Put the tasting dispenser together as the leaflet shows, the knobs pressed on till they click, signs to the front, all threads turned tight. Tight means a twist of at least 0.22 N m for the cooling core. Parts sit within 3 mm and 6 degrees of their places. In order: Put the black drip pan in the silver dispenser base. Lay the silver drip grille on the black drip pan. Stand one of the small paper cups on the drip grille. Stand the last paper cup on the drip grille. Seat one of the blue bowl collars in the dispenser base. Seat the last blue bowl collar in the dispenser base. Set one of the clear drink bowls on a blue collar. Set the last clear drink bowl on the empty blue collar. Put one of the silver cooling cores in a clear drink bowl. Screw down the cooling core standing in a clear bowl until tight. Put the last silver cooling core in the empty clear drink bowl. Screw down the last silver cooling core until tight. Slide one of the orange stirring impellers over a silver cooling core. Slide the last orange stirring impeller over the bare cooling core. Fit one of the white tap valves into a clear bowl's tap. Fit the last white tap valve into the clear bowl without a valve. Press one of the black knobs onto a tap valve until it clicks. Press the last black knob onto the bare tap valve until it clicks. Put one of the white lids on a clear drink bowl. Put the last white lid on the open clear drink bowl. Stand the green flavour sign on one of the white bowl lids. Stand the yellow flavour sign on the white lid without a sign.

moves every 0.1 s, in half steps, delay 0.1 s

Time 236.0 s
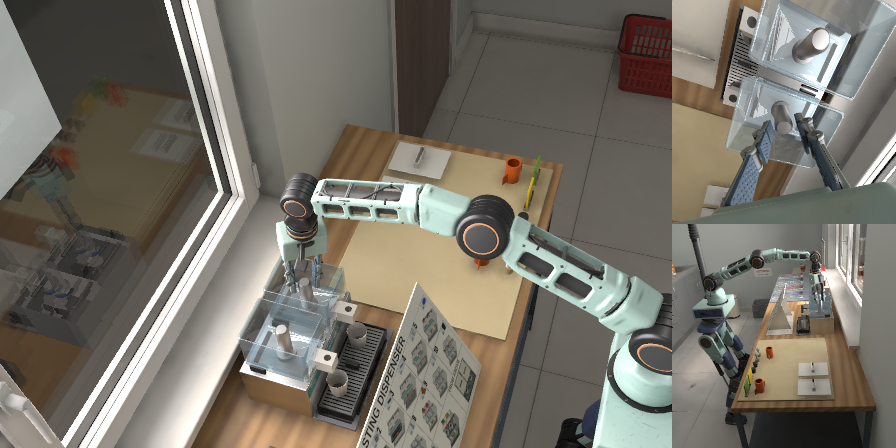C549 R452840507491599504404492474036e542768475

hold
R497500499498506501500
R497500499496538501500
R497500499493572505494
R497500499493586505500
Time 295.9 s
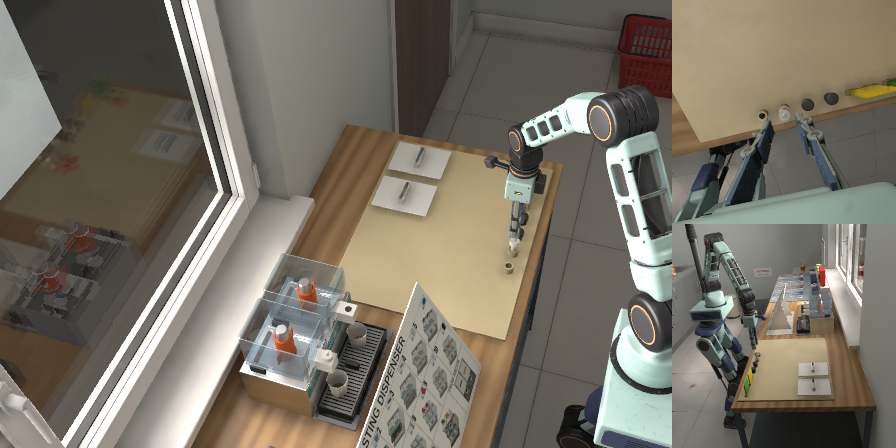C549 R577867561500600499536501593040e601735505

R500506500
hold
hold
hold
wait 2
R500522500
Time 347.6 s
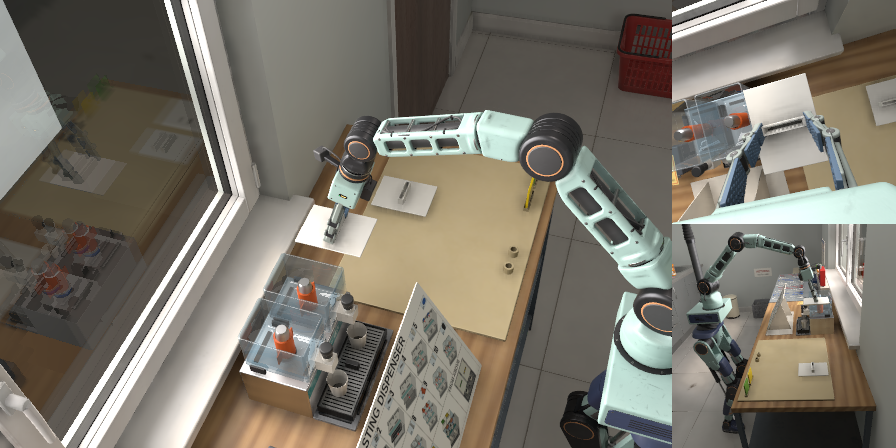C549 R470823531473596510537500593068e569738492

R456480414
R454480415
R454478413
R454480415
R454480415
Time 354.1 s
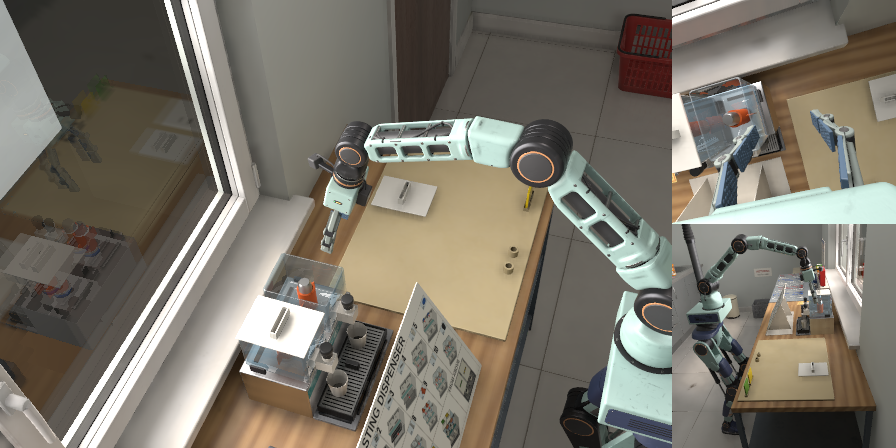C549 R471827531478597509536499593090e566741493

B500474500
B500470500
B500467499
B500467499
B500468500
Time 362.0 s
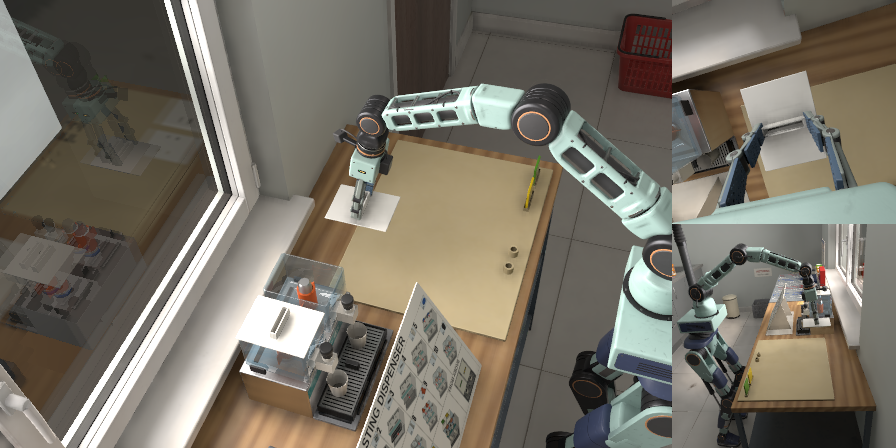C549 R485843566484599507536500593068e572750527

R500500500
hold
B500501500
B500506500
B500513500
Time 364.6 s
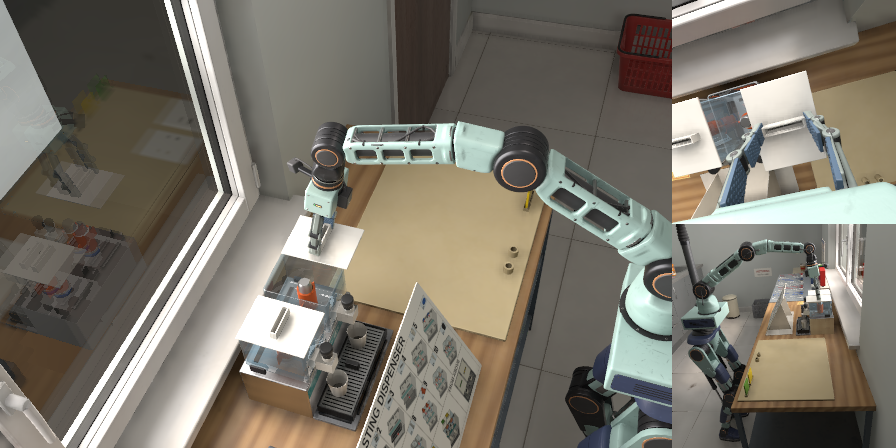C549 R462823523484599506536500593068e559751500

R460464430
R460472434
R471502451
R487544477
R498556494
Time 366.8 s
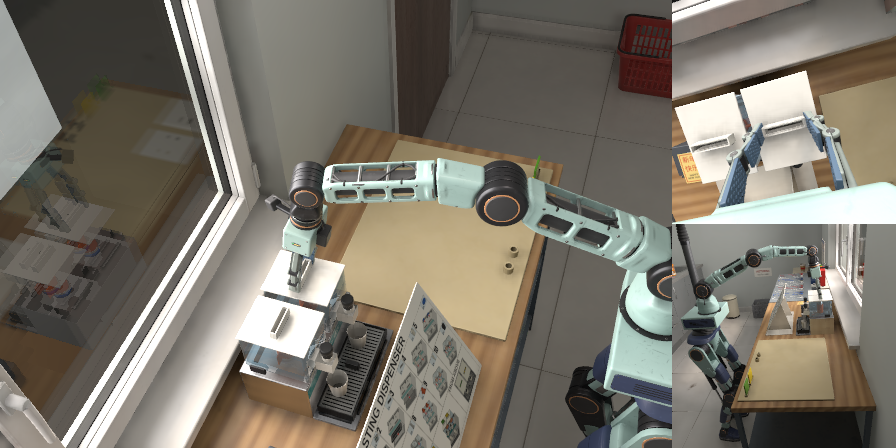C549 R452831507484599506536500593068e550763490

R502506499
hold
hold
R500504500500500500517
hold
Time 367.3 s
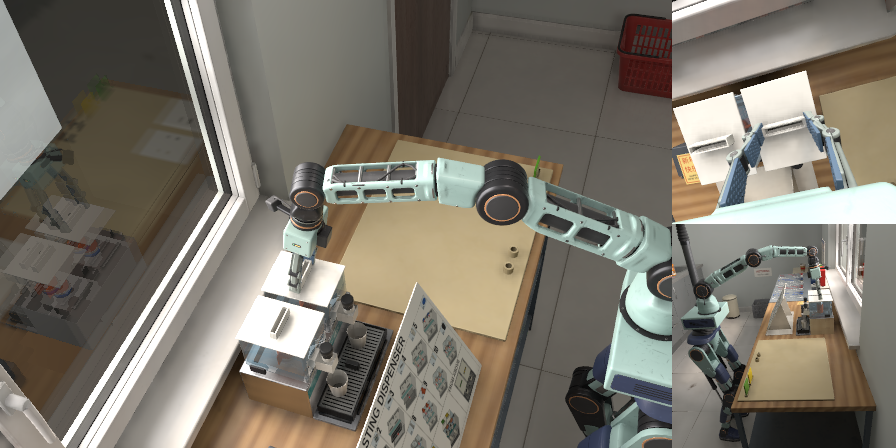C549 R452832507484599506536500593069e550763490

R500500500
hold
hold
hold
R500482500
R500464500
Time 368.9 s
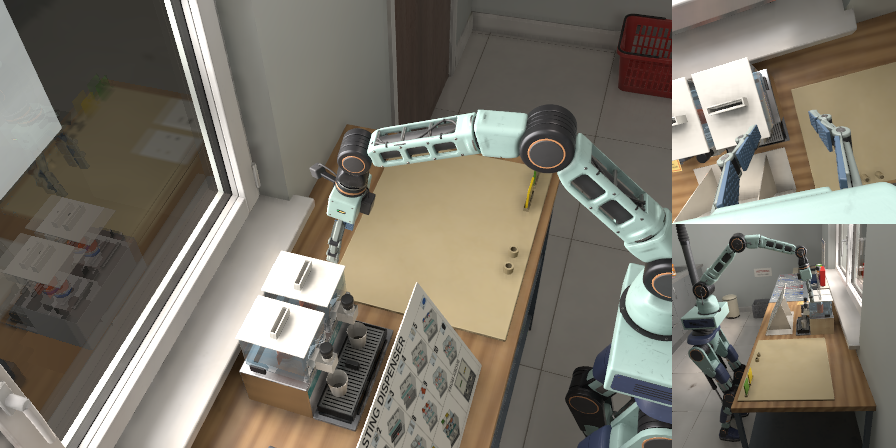C549 R476828525481598507536500593085e571737499

R582524563501500502500
R583524565
R585524566
R583526566502502499500e545484528
R583526565
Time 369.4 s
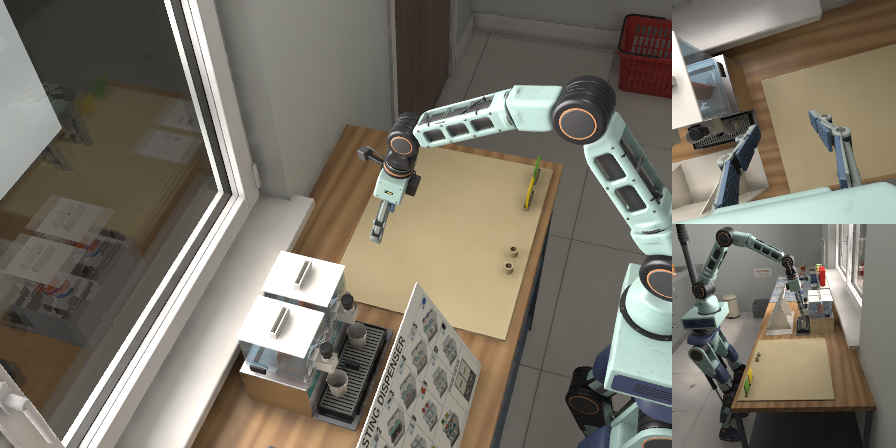C549 R499835543480598507536501593085e585729505

R583524565501500502500
R583524566
R583524566
R583526566500500500500
R583526565501502502500
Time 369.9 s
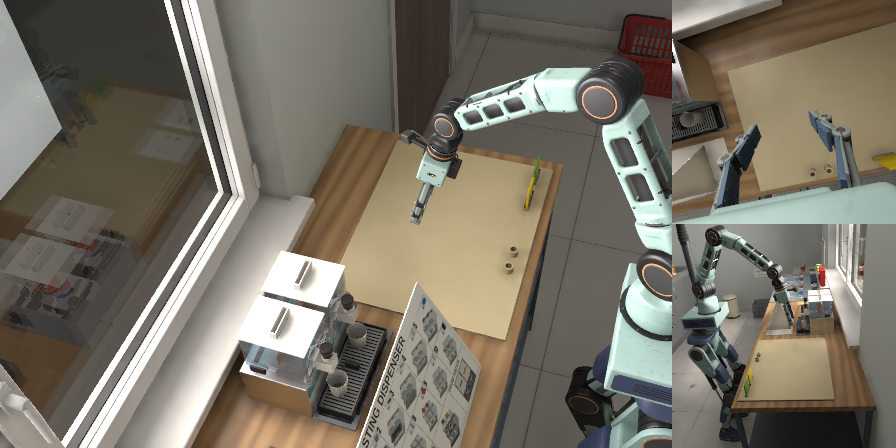C549 R522842561478597508536500593085e597726513

R585526564
R582524563503500501500
R582524563
R583526565
R583526566501500502500
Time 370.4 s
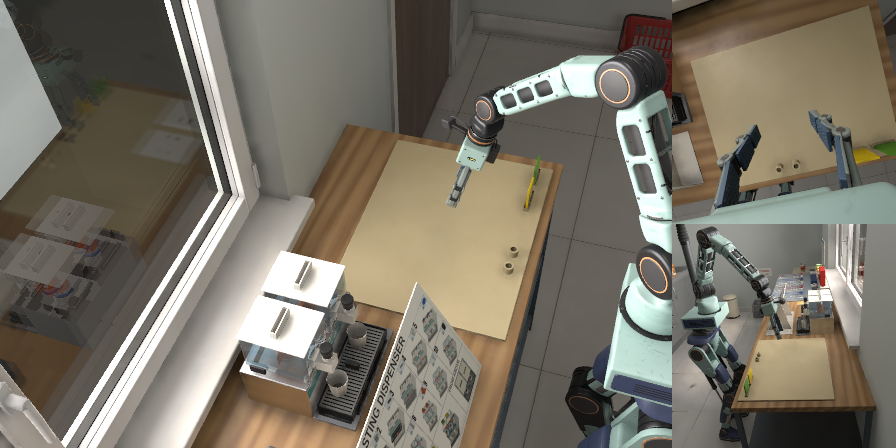C549 R545848579476597509536500593085e608727521

R583524566
R583524565501502502500
R583526565
R583526565
R583526566503500501500
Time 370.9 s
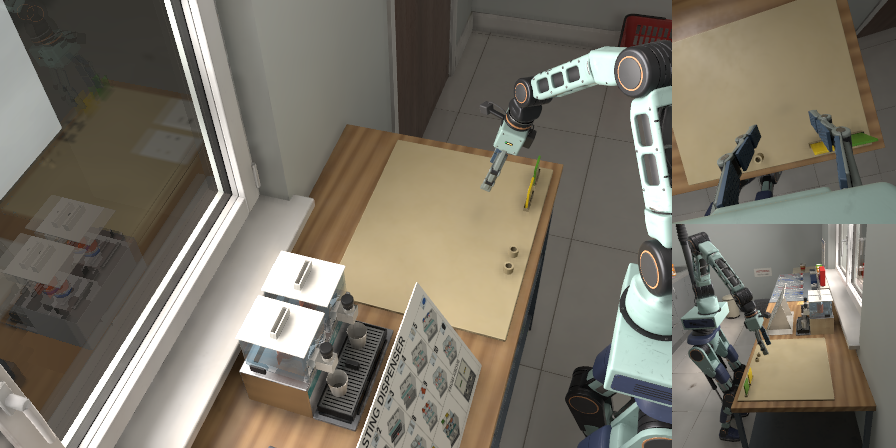C549 R568856597475596509537500593085e620732532

R583526565
R585526566501502502500
R583524565501502502500
R579524562
R564522550503500501500
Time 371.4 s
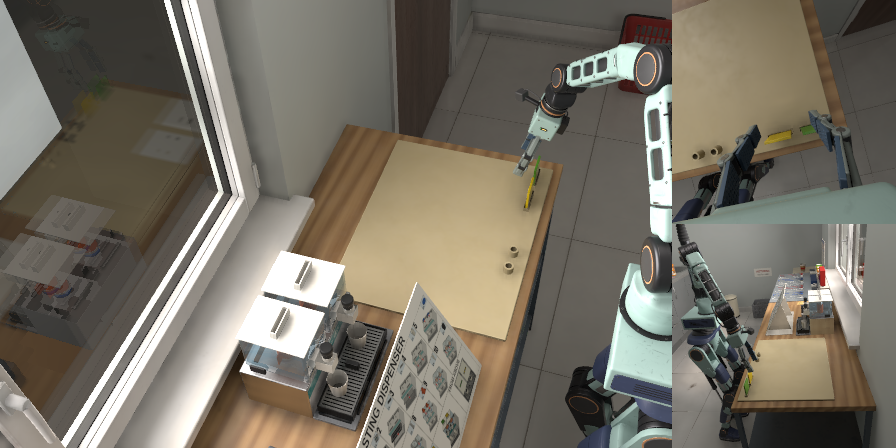C549 R591863615473596510537501593085e633742543

R543520535
R525514520
R509508507
R503502501
hold
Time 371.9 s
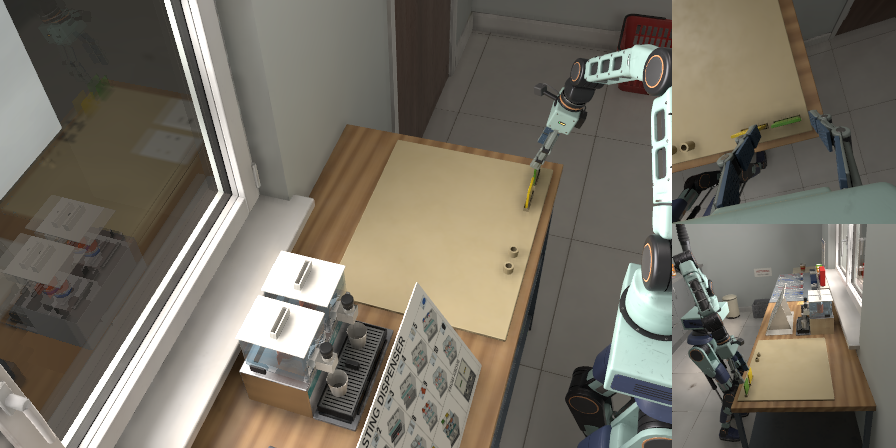C549 R602867624473596511537500593085e638748548

hold
hold
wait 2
R501518502500498500487
R499536503500494500500
R499544503
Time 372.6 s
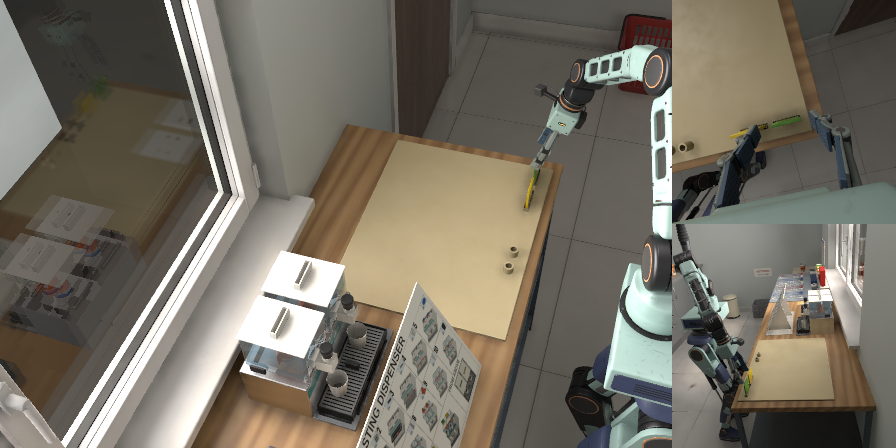C549 R602868623473596511536500593083e638749548

R501540502
R500530500
R499522498
R500512500
hold
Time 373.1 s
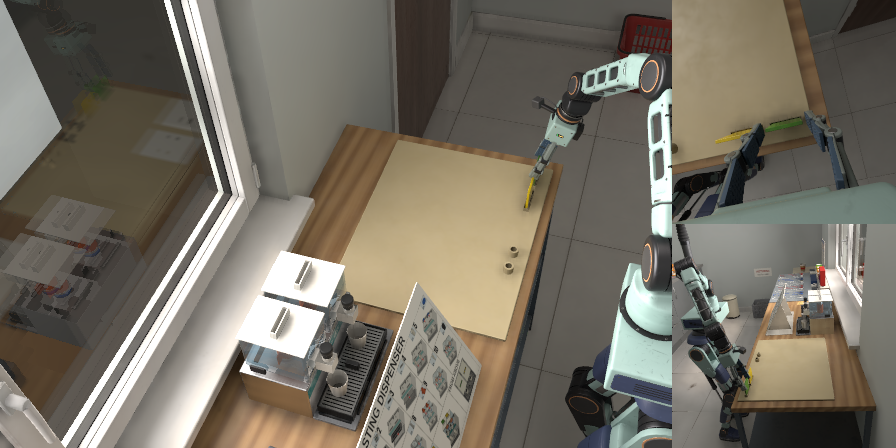C549 R602878624473596510534500594072e639755552

hold
hold
R500500500500500500460
R500500500500500500460
R500500500500500500460
R500500500500500500460
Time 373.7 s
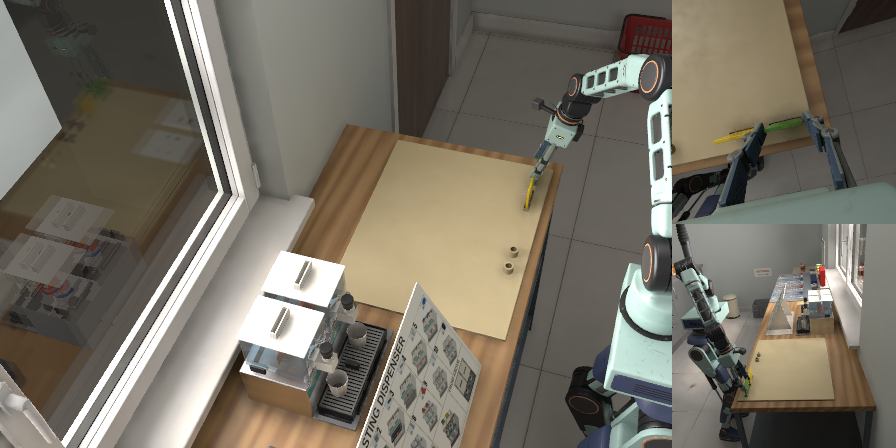C549 R602879624473596510535500594061e639755552

R500500500500500500490
R500500500500500500490
R500500500500500500490
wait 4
R500482500
R500464500
R500446500
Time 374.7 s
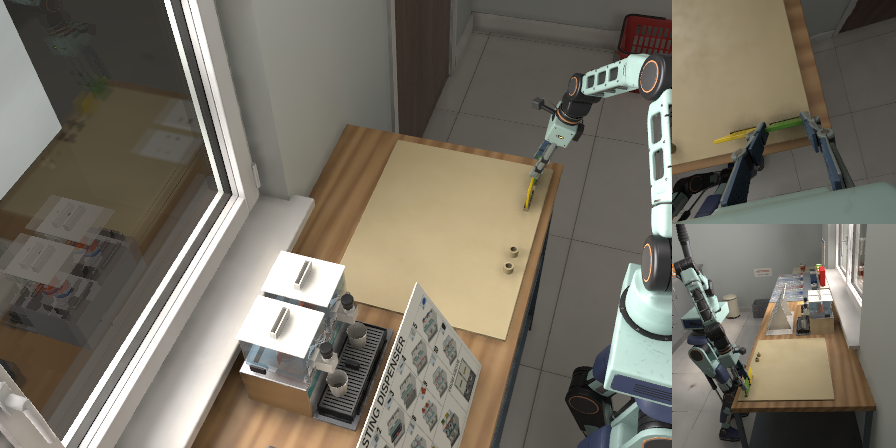C549 R602877624473596510535500594058e639754551

R494434496
R473430480
R449436462
R430450447
R421462438498500501500
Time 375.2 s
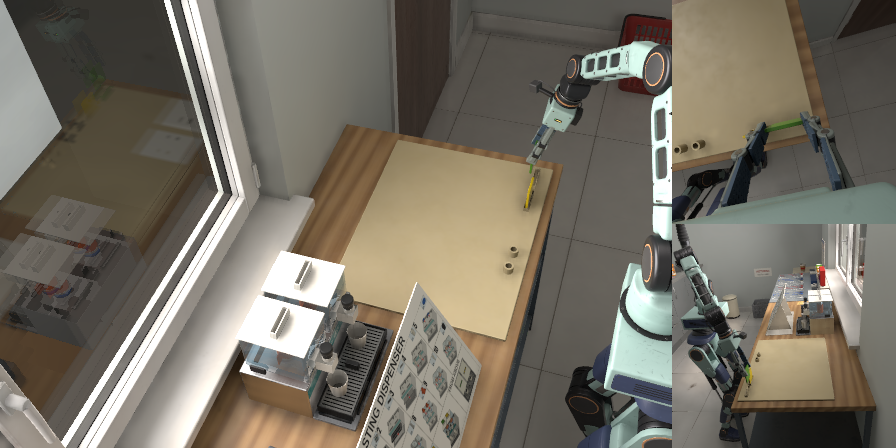C549 R597860620473596511535499594058e636743544

R420468437
R419466439
R420466437
R420468437
R421468438
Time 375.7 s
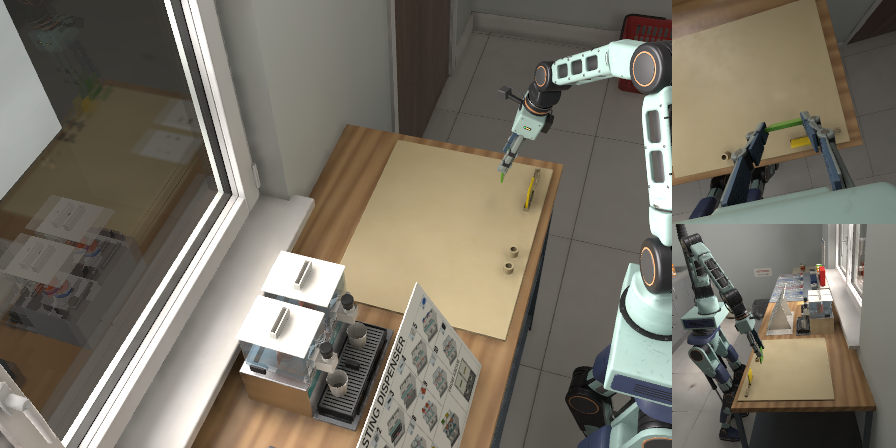C549 R574850602473596510535500594058e625731532

R418468437
R419468439
R418468437
R421468438
R420466437
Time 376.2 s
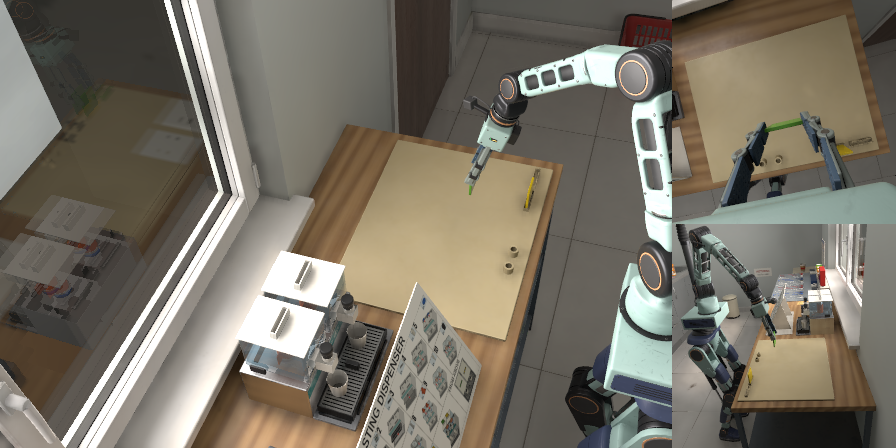C549 R552842585473596510535500594058e615725521

R420468437
R424470441
R437474453
R452480465
R476490481
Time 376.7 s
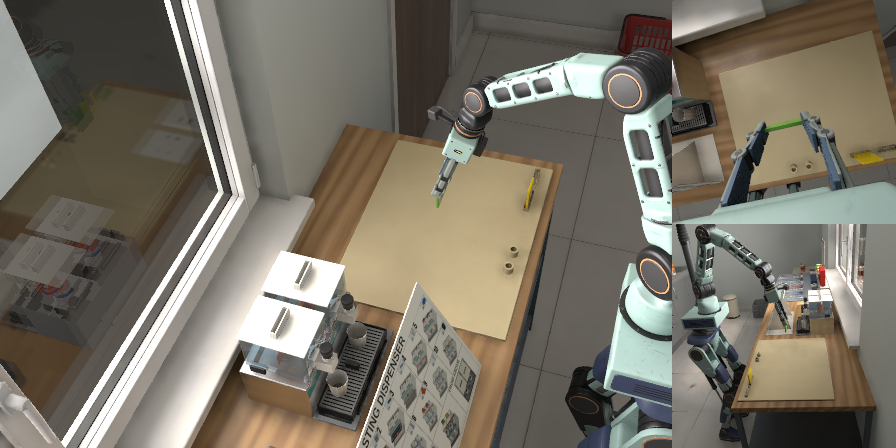C549 R531833569473596510535500594058e607722512

R493498494
R500500500
hold
R500500500500502500500
B500503500
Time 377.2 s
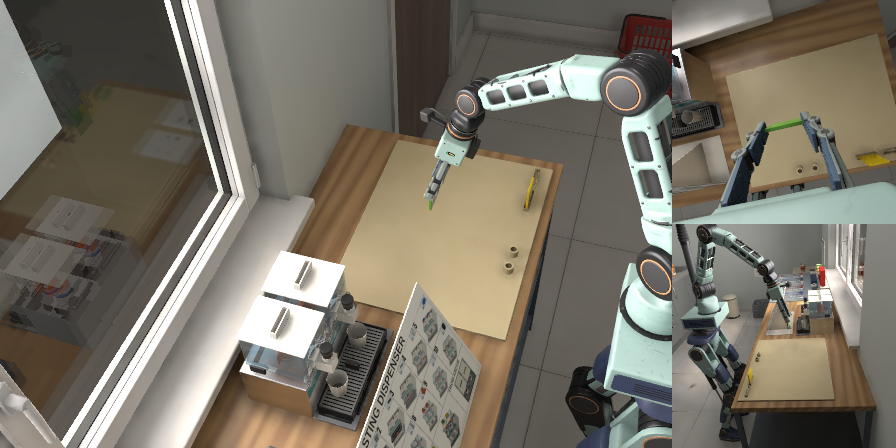C549 R528832567472596510535500594058e606722511

R500500500 B500509500
B500517500
B500523500
B500528500
B500530500
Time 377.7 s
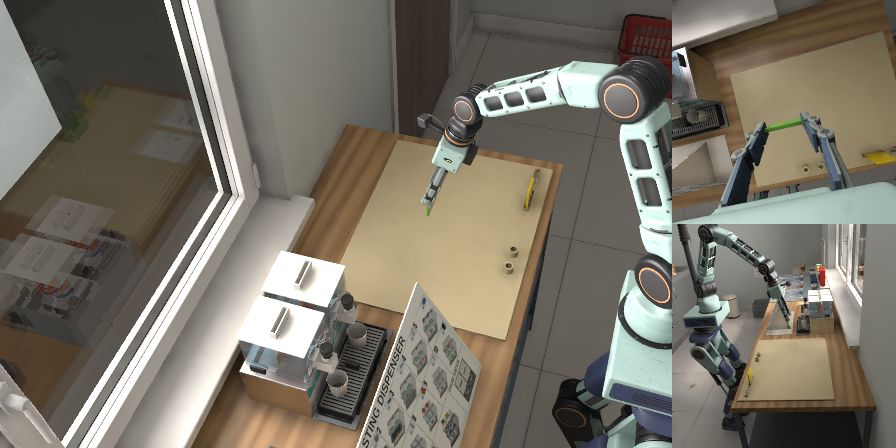C549 R526832561472596510536501593058e603722505

B500532500
B500533500
B500532501
B500531501
B500527500
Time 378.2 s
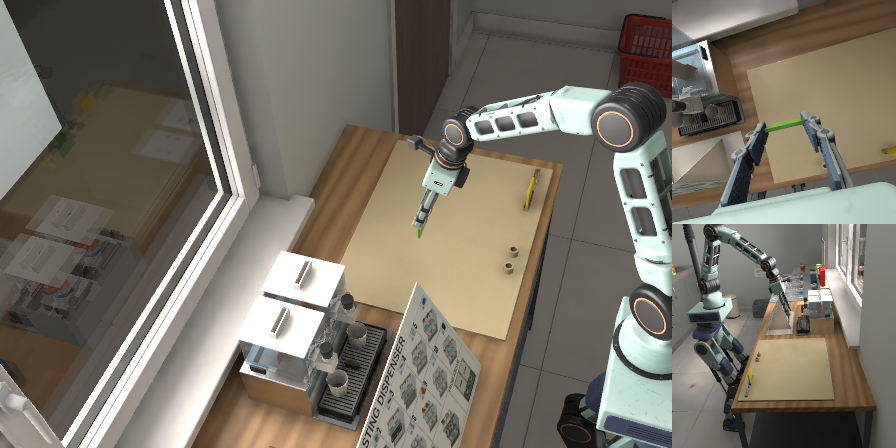C549 R519832544472596510536500593058e597722488

B500522500
B500515500
B500509500
hold
hold
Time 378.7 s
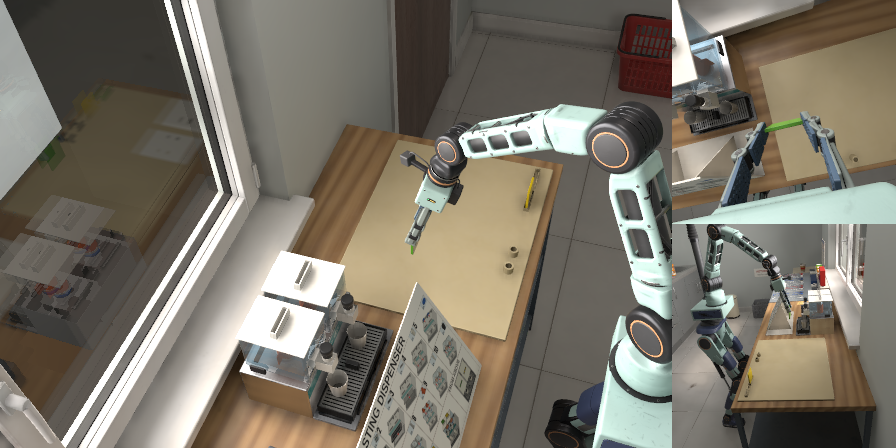C549 R515832534472596510536500593058e593722478

hold
hold
hold
R476490481
R452482463
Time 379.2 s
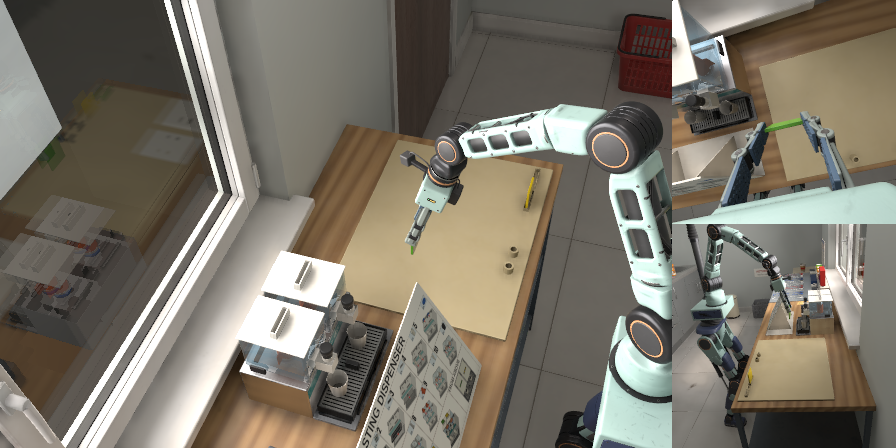C549 R515832534472596510536500593058e593722478

R432474447
R423470439
R418468437
R416468436
R415468434
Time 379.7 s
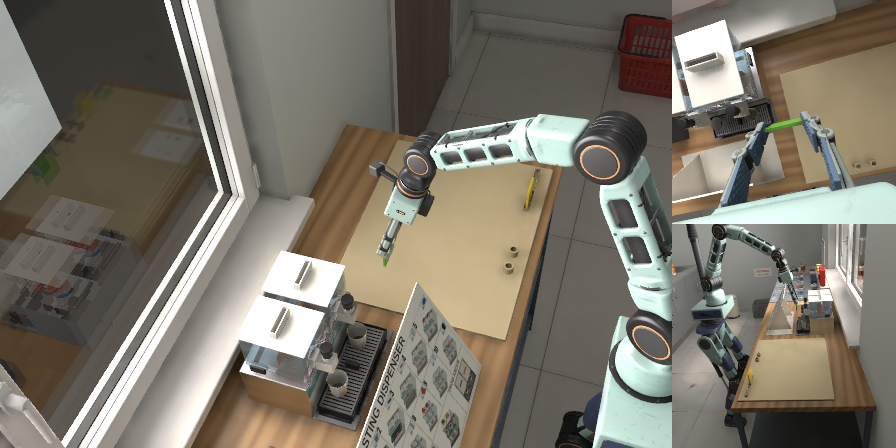C549 R497825520473596510536500593058e586722473

R415468434
R418468437
R418468437
R417468435
R417468435
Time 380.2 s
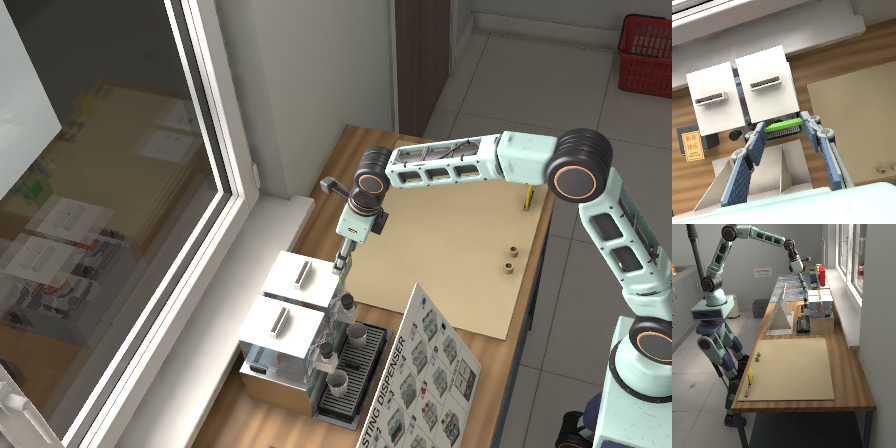C549 R474816502473596510536500593058e573727468

R415468434
R416470436
R418470437501502502500
R421474438
R436502452
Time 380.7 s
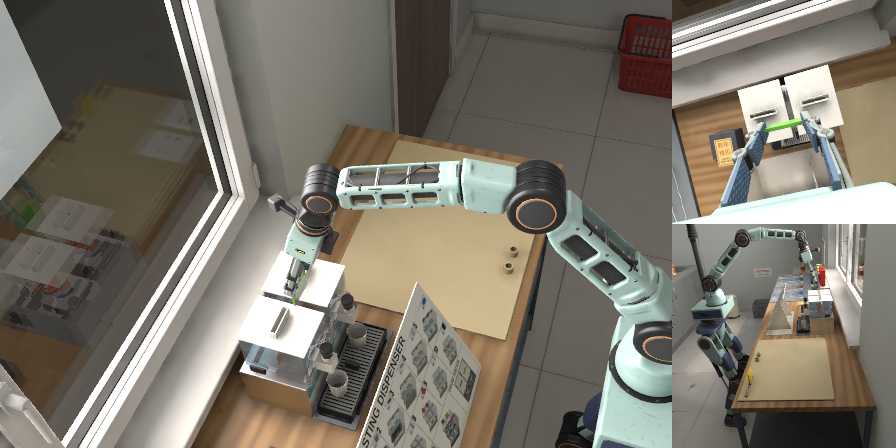C549 R451807484473596510536500593058e556738462

R456532468
R480540486
R495532498
R501518502
hold
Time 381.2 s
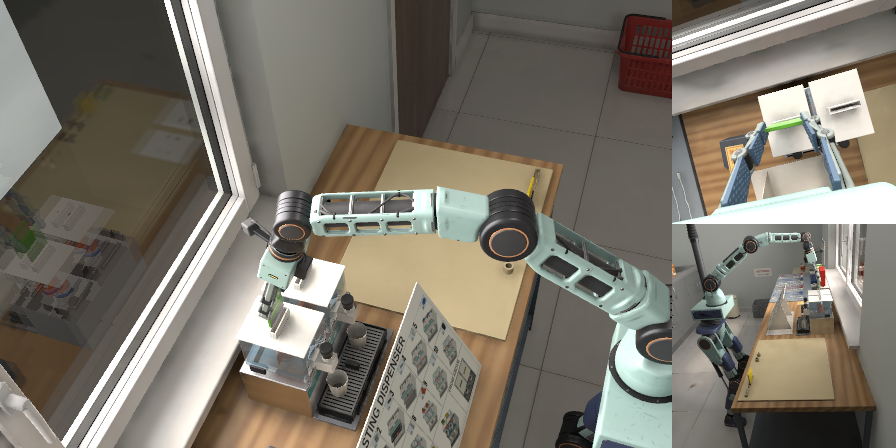C549 R441813476473596511537500593058e547747458

R500500500
hold
hold
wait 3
R501504502499500498500
R503510503
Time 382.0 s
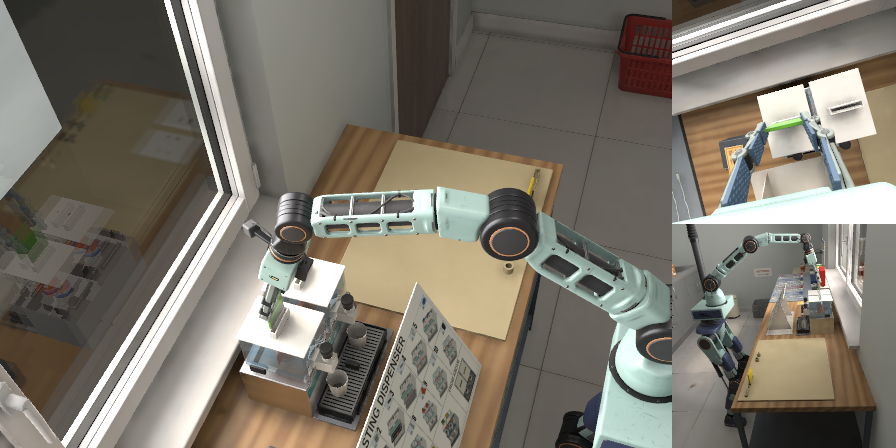C549 R441814477472596511537500593058e547747458

R501514502
R500510500
R500508500
R500508500
R500506500
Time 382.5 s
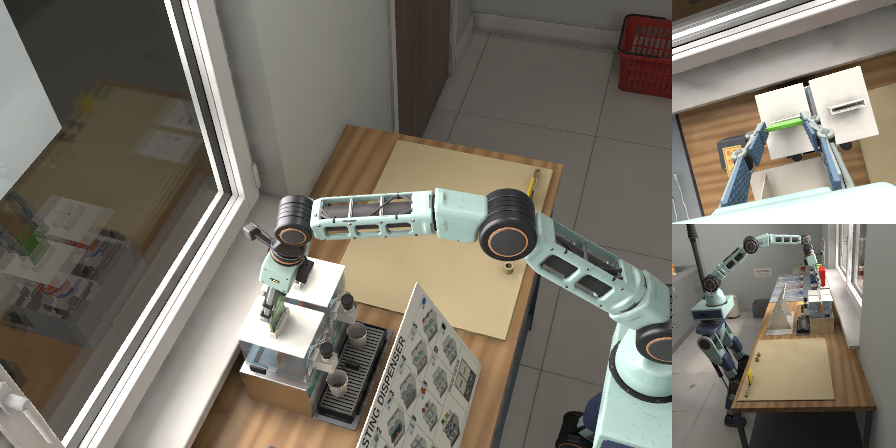C549 R441816477473596510537500593058e547748459

hold
hold
hold
R500512500
R501522502
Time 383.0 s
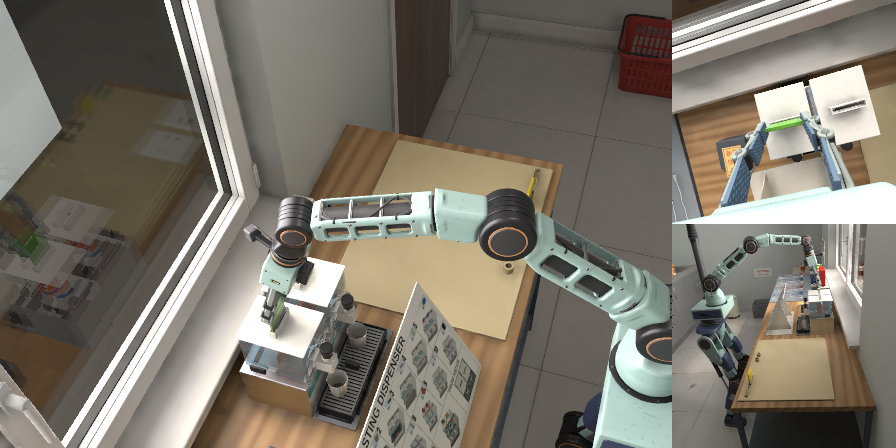C549 R441817477473596510536500593058e547748459

R501520502
R500512500
hold
hold
hold
R500504500499500498515
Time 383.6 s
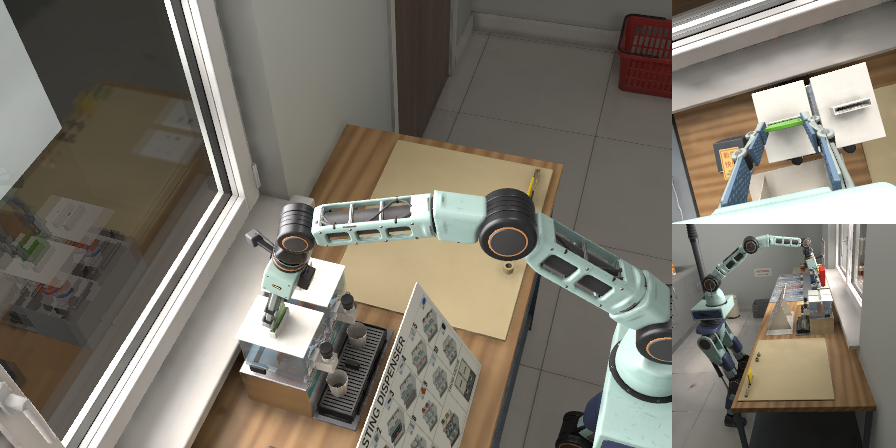C549 R441821477473596511537500593058e547748459

hold
hold
hold
hold
hold
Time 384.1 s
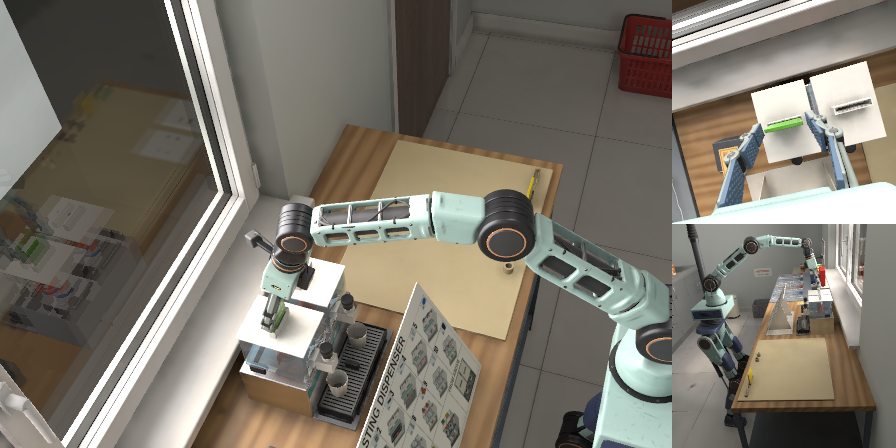C549 R441821477474596510537500593074e547748459

hold
hold
R500482500500500500506
R500466500
R500458500
R503458501
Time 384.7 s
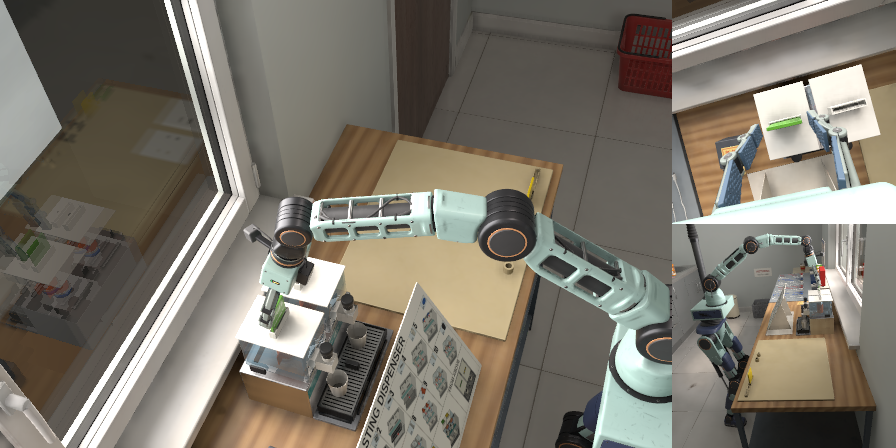C549 R442817477474596510536500593080e547748459

R516458513
R532464528
R556486547
R572514560500500500500
R581526567
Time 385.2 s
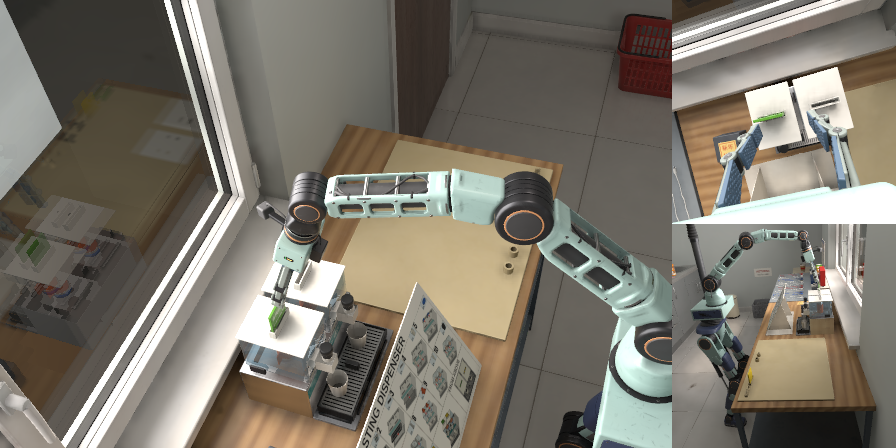C549 R451810485474596510537500593080e553741461

R581528567e563456531
R581528567
R579526566
R578526564
R581528567
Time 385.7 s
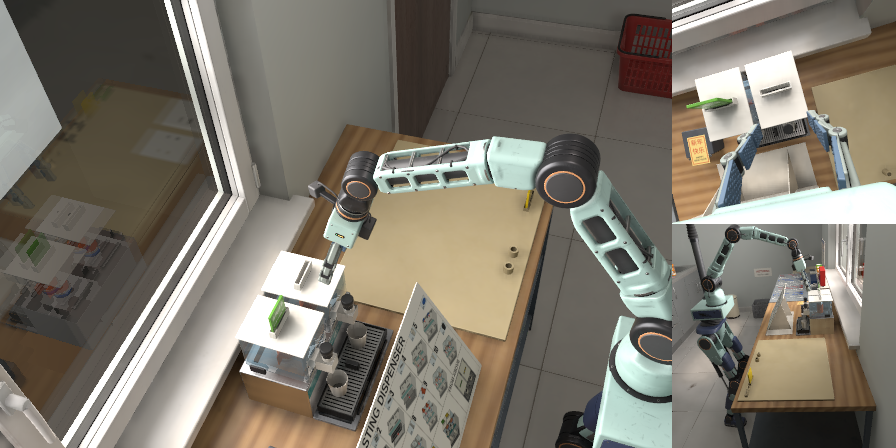C549 R473817503473596511536500593080e571729468

R581528565
R581528565
R581528567500500500500
R580528568
R579526566
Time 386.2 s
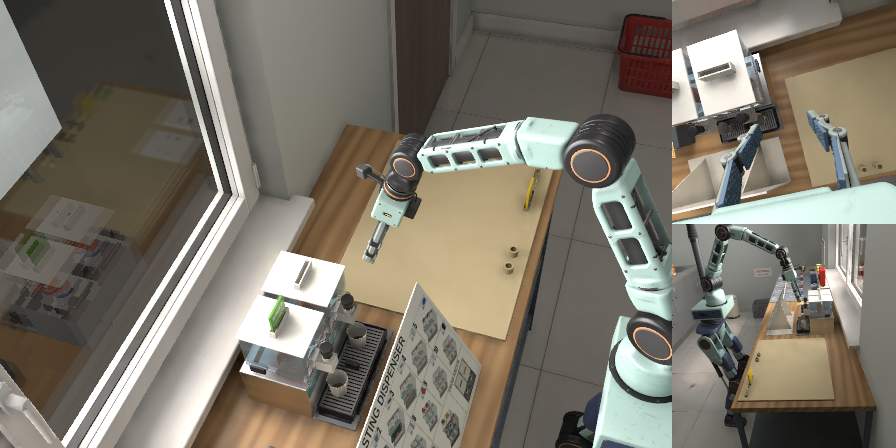C549 R495825521473596510536500593080e583724474

R581526565
R581528565
R581528567
R581528567
R581528567
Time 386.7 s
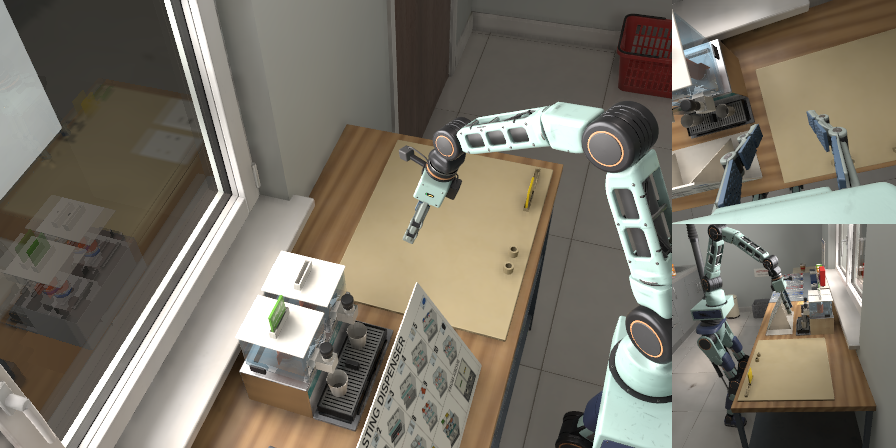C549 R517833540473596510536500593080e592723480

R581528567
R581530567
R580528568
R579528566
R581528567
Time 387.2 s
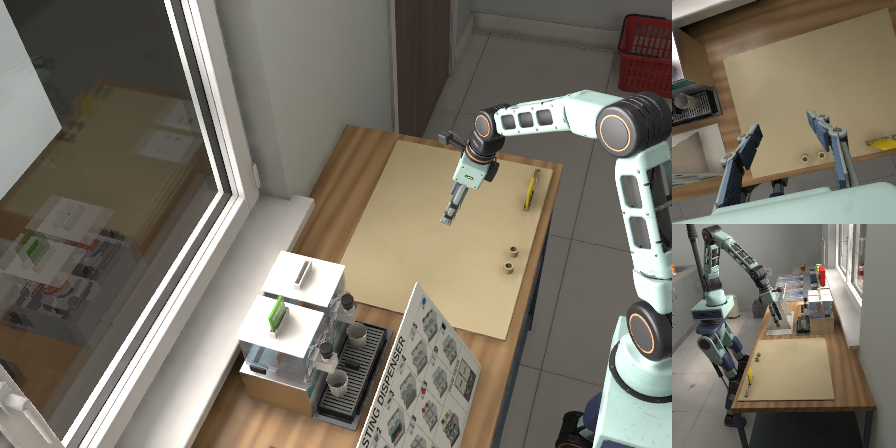C549 R540840558473596510536500593080e601726490

R581528565
R579528566
R579528566
R580528568e544532541
R581528567
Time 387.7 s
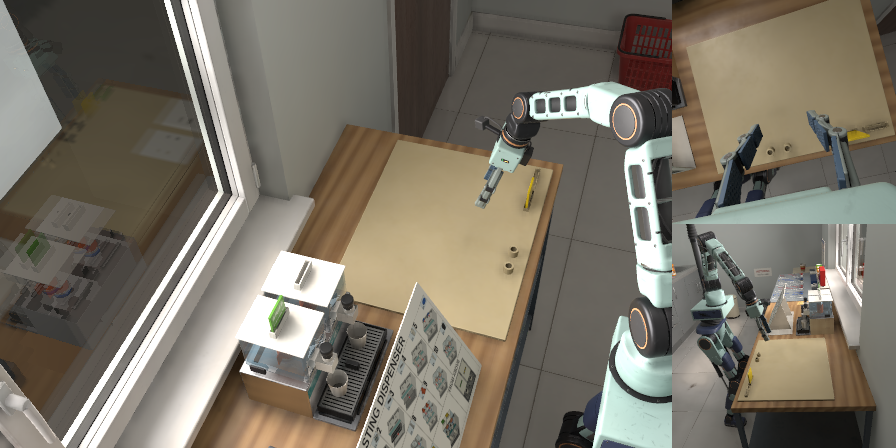C549 R562848577473596510536500593080e610733501

R579526566
R579526566
R581528565
R578530564
R570538559503502501500
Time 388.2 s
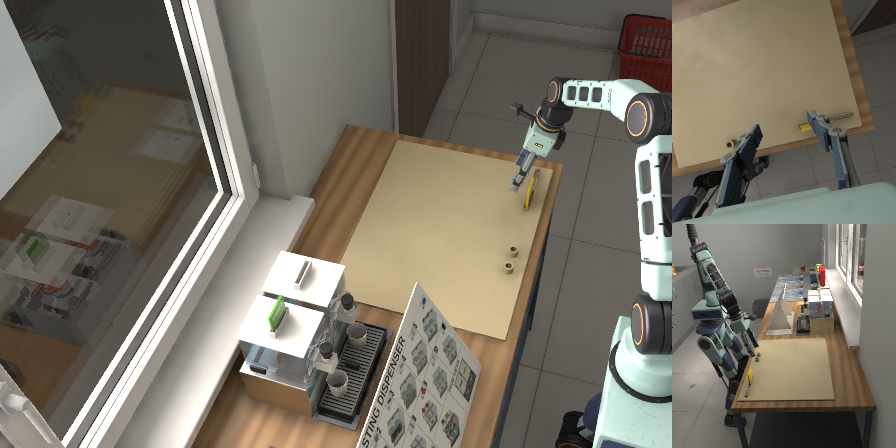C549 R584856595473596510536500593080e621745513

R560546550
R537546531
R513538512
R501522502502500499500
hold
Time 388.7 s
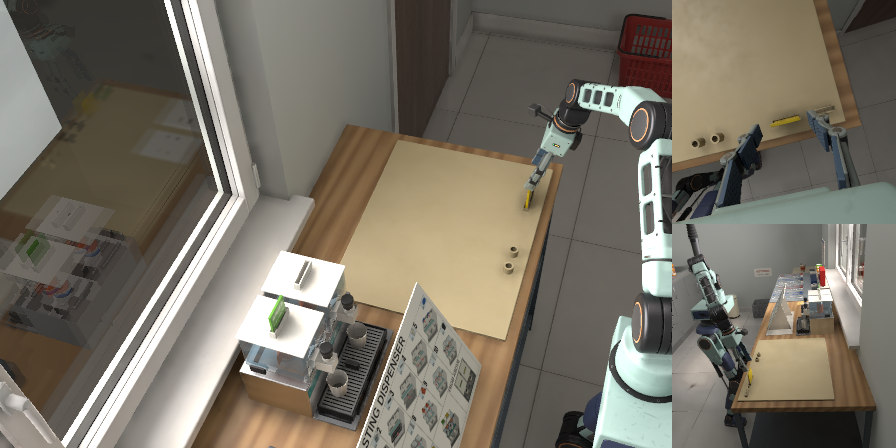C549 R595867604472596511537500593080e627757520

hold
hold
hold
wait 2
R498518501500498500500
R496536501498496501500
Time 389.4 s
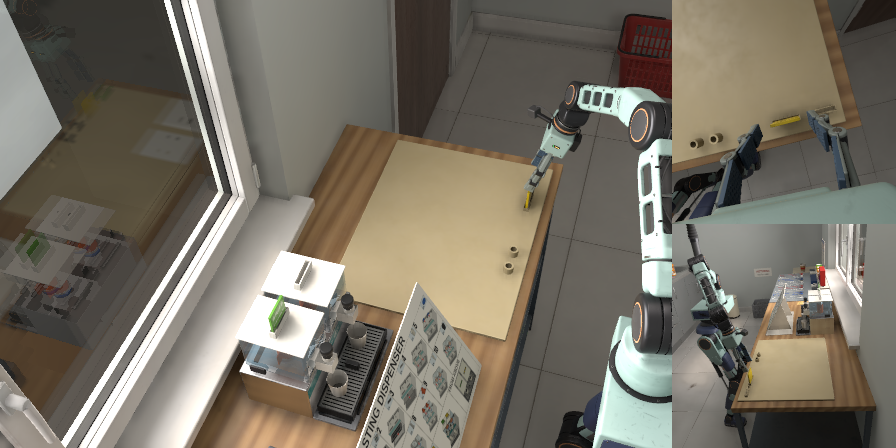C549 R595867604473596511537500593080e627757521

R496546500
R498542501500500500500
R500532500
R500522500
R500510500
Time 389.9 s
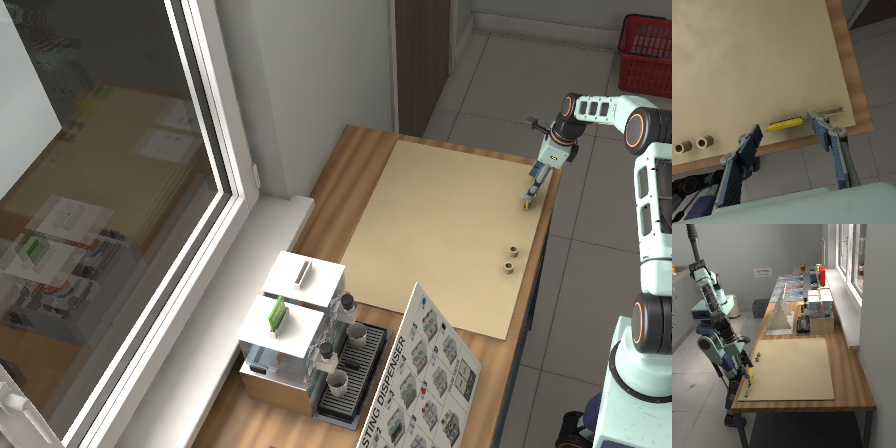C549 R594877604472596510535501594080e627764524

hold
hold
R500500500500500500460
R500500500500500500460
R500500500500500500460
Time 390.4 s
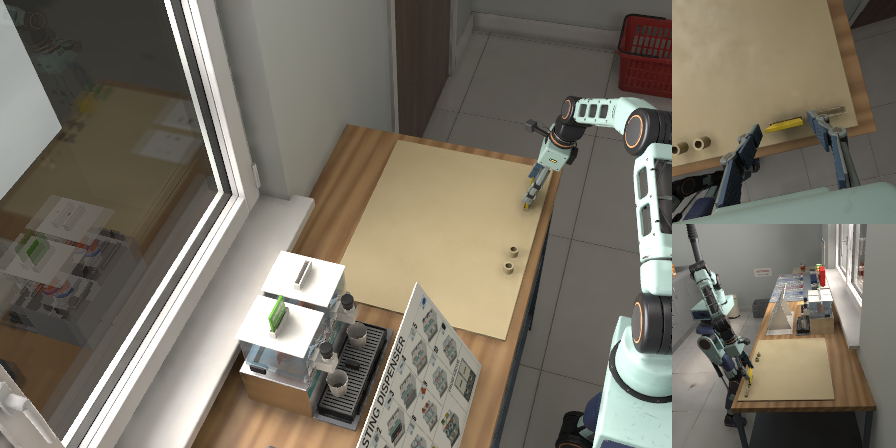C549 R594879604472596510535500594077e627765524

R500500500500500500460
R500500500500500500460
R500500500500500500490
R500500500500500500490
R500500500500500500490
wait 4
R500484500
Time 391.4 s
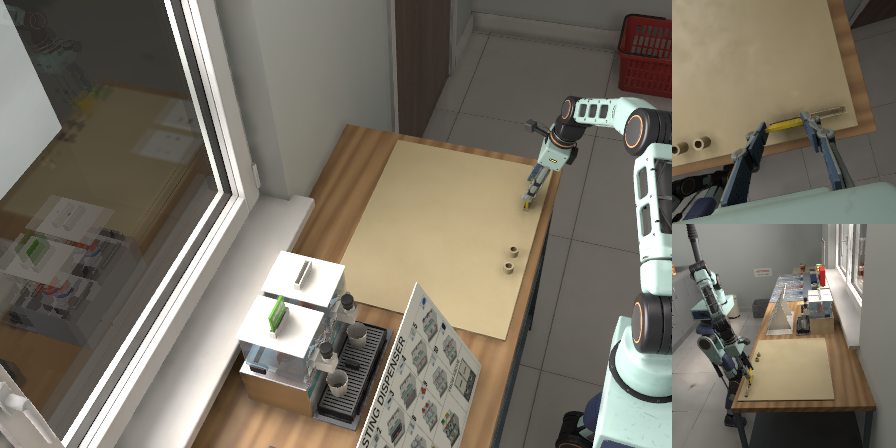C549 R594879604472596510535500594058e627765524

R500464500
R497446497
R486440491
R458444473
R433456453
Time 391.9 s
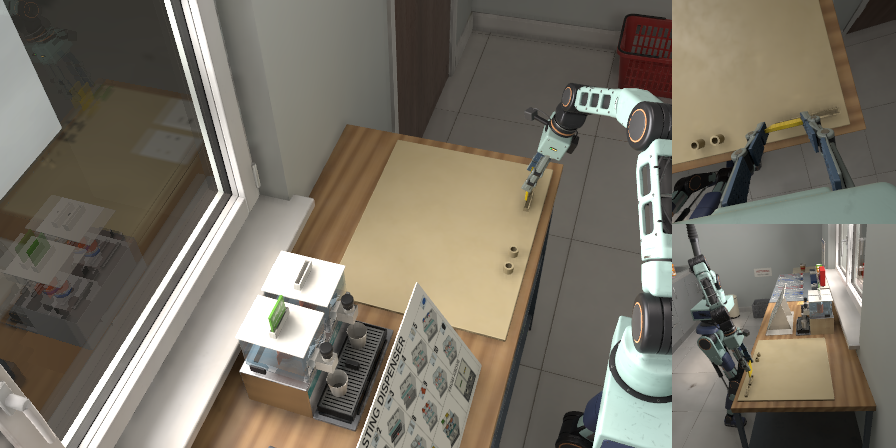C549 R592867602472596510535500594058e626758521

R418460443
R418462443
R418462443
R418464443
R416462442
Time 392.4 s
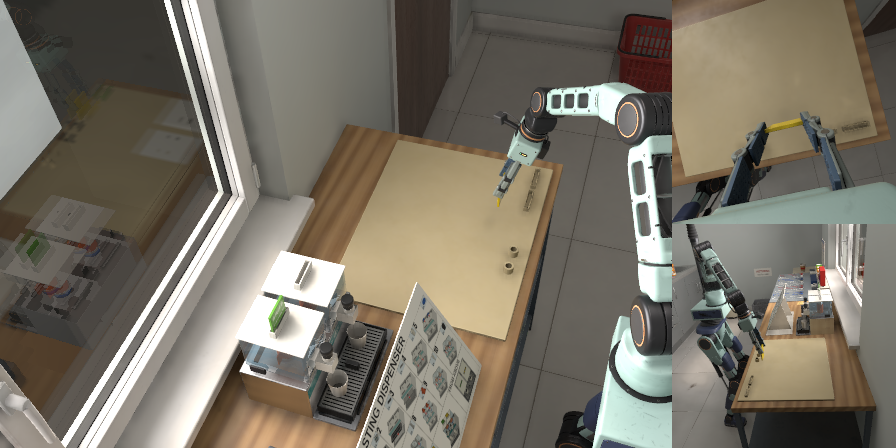C549 R570856587472596510535500594058e616743512

R418464443
R417462444
R417462444500500500500
R417462444
R418464443
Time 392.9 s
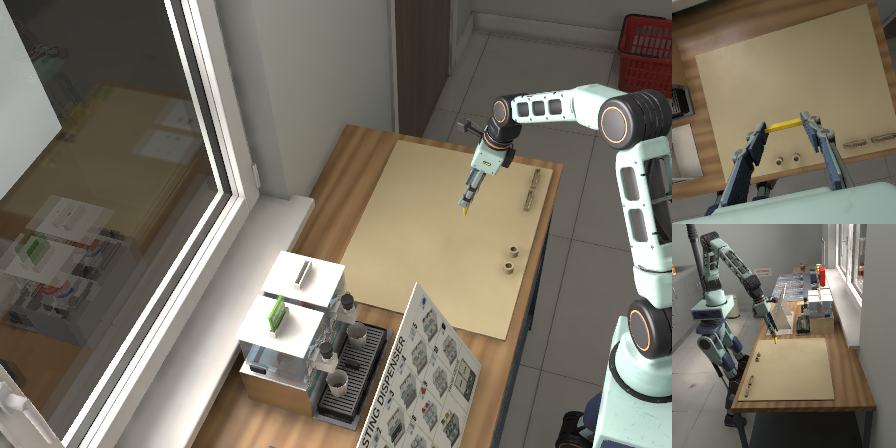C549 R547846571473596511536500593058e605734501

R417462444
R417464444
R418464443
R418464443
R417462444
